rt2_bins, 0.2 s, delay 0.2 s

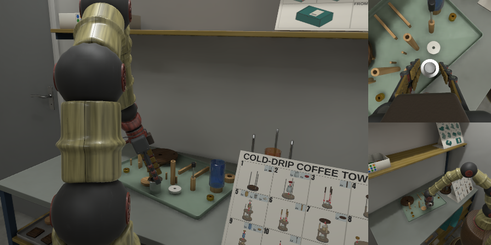R 599 55 895, 15 -35 -93, -92 -40 -1, 54. Base. Camera -361 -225 1397, 94 17 -28, 19 -98 2

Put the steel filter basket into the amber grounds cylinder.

0 128 128 135 128 128 128 170 128 128 128
